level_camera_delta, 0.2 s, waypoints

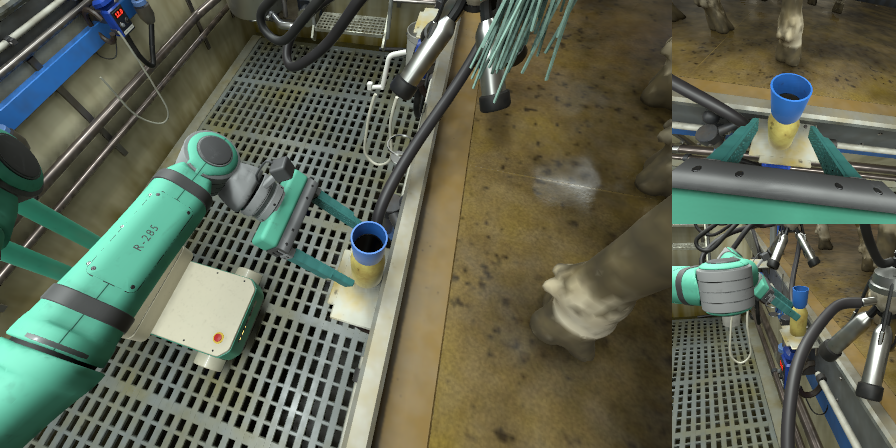R -4 497 207, 73 64 -25, -32 0 -95, 93. Camera 1571, -6 88 47, 100 7 0

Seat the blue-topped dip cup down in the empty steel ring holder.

R521512494500501498494
